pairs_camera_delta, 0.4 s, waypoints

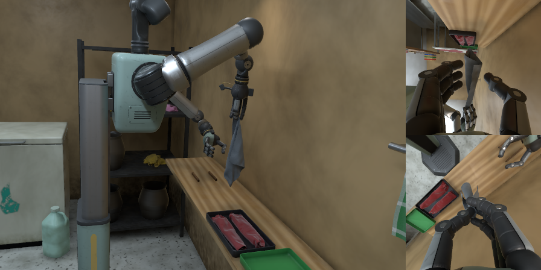R 150 -85 1529, -10 93 35, 30 -30 90, 0, tips 0 -6 144, 23 -3 144, 0 9 149, -23 0 144. L 75 85 1780, 27 55 -79, 95 -1 31, 40, tips 0 30 145, 23 -28 146, 0 -28 147, -23 -28 146. Base. Camera 691, 6 -97 -23

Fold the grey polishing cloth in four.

R: position x=+0 y=+0 z=+0 thumb thumb_x=+0 thumb_y=+8 thumb_z=-4 index index_x=+0 index_y=+0 index_z=+0 middle middle_x=+0 middle_y=-11 middle_z=-4 ring ring_x=+0 ring_y=+0 ring_z=+0 | L: position x=+0 y=+0 z=+0 grip=-1 thumb thumb_x=+0 thumb_y=+0 thumb_z=+0 index index_x=+0 index_y=+0 index_z=+0 middle middle_x=+0 middle_y=+1 middle_z=+0 ring ring_x=+0 ring_y=+0 ring_z=+0 | base forward=+0 left=+0 turn_left=+0.0
